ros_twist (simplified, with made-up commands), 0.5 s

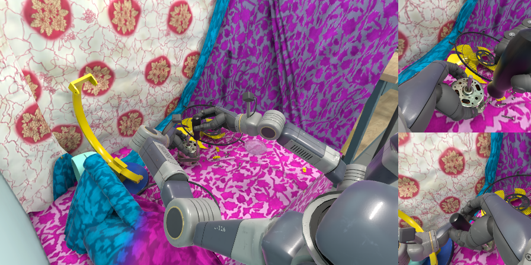R 629 -25 177, 51 80 -31, 85 -53 0, 20, tips 16 28 124, 24 62 125, 7 64 124, -10 43 56, -22 42 51. L 675 -16 61, -27 -59 -76, -91 42 0, 68, tips 15 -6 125, 23 -89 126, 6 -89 126, -11 -43 56, -22 -42 51. Camera 73 441 675, 61 -52 -59, -66 -75 -2

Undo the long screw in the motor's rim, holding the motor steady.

right_twist: {linear: {x: 0.000, y: -0.002, z: 0.002}, angular: {x: 0.00, y: -0.01, z: 0.31}}
right_gripper: {position: 0.005}
right_thumb: {thumb_x: 0.000, thumb_y: 0.000, thumb_z: 0.000}
right_index: {index_x: 0.000, index_y: 0.000, index_z: 0.000}
right_middle: {middle_x: 0.000, middle_y: 0.000, middle_z: 0.000}
right_ring: {ring_x: 0.000, ring_y: 0.000, ring_z: 0.000}
right_little: {little_x: 0.000, little_y: 0.000, little_z: 0.000}
left_twist: {linear: {x: 0.000, y: 0.000, z: 0.000}, angular: {x: 0.00, y: 0.00, z: 0.00}}
left_gripper: {position: 0.053}
left_thumb: {thumb_x: 0.000, thumb_y: 0.000, thumb_z: 0.000}
left_index: {index_x: 0.000, index_y: 0.000, index_z: 0.000}
left_middle: {middle_x: 0.000, middle_y: 0.000, middle_z: 0.000}
left_ring: {ring_x: 0.000, ring_y: 0.000, ring_z: 0.000}
left_little: {little_x: 0.000, little_y: 0.000, little_z: 0.000}
